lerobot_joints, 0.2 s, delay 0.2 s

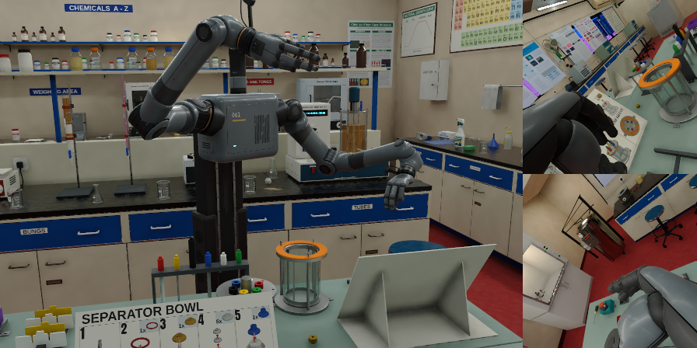R joints 61 70 -14 83 -89 66 -90, 645 -205 794, 35 91 -23, 84 -42 -35, 96, tips 17 -13 122, 29 106 124, 6 107 125, -13 40 67. L joints 7 37 15 93 91 -91 -68, 510 341 282, 12 -33 -94, -31 88 -35, 33, tips 17 -22 123, 26 -71 124, 6 -71 124, -13 -40 67. Torso joints 829. Base. Camera 1495 -996 730, -78 59 -20, 61 79 -2
{"right_j1.pos": 61.0, "right_j2.pos": 70.3, "right_j3.pos": -14.3, "right_j4.pos": 83.3, "right_j5.pos": -88.8, "right_j6.pos": 65.7, "right_j7.pos": -89.6, "right_grip.pos": 100, "right_thumb_x.pos": 16.8, "right_thumb_y.pos": -12.9, "right_thumb_z.pos": 121.9, "right_index_x.pos": 29.1, "right_index_y.pos": 105.9, "right_index_z.pos": 123.5, "right_middle_x.pos": 5.6, "right_middle_y.pos": 106.9, "right_middle_z.pos": 124.6, "right_ring_x.pos": -13.1, "right_ring_y.pos": 40.0, "right_ring_z.pos": 67.2, "left_j1.pos": 7.1, "left_j2.pos": 37.0, "left_j3.pos": 14.9, "left_j4.pos": 93.5, "left_j5.pos": 91.0, "left_j6.pos": -90.8, "left_j7.pos": -68.5, "left_grip.pos": 34, "left_thumb_x.pos": 17.1, "left_thumb_y.pos": -22.2, "left_thumb_z.pos": 123.1, "left_index_x.pos": 25.7, "left_index_y.pos": -71.2, "left_index_z.pos": 124.5, "left_middle_x.pos": 5.6, "left_middle_y.pos": -71.3, "left_middle_z.pos": 124.4, "left_ring_x.pos": -13.1, "left_ring_y.pos": -40.4, "left_ring_z.pos": 66.8, "t1.pos": 828.9, "forward.pos": 0.0, "left.pos": 0.0, "turn_left.pos": 0.0}

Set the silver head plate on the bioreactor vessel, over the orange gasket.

{"right_j1.pos": 61.0, "right_j2.pos": 70.4, "right_j3.pos": -14.2, "right_j4.pos": 83.3, "right_j5.pos": -88.6, "right_j6.pos": 65.8, "right_j7.pos": -89.6, "right_grip.pos": 76, "right_thumb_x.pos": 16.9, "right_thumb_y.pos": 2.9, "right_thumb_z.pos": 123.8, "right_index_x.pos": 27.5, "right_index_y.pos": 89.1, "right_index_z.pos": 124.7, "right_middle_x.pos": 5.6, "right_middle_y.pos": 89.4, "right_middle_z.pos": 124.6, "right_ring_x.pos": -12.8, "right_ring_y.pos": 39.8, "right_ring_z.pos": 67.5, "left_j1.pos": 7.0, "left_j2.pos": 37.0, "left_j3.pos": 14.9, "left_j4.pos": 93.6, "left_j5.pos": 90.9, "left_j6.pos": -90.7, "left_j7.pos": -68.4, "left_grip.pos": 34, "left_thumb_x.pos": 17.1, "left_thumb_y.pos": -22.0, "left_thumb_z.pos": 123.1, "left_index_x.pos": 25.3, "left_index_y.pos": -70.5, "left_index_z.pos": 124.4, "left_middle_x.pos": 5.6, "left_middle_y.pos": -71.1, "left_middle_z.pos": 124.4, "left_ring_x.pos": -13.3, "left_ring_y.pos": -40.4, "left_ring_z.pos": 66.3, "t1.pos": 828.9, "forward.pos": 0.0, "left.pos": 0.0, "turn_left.pos": 0.0}
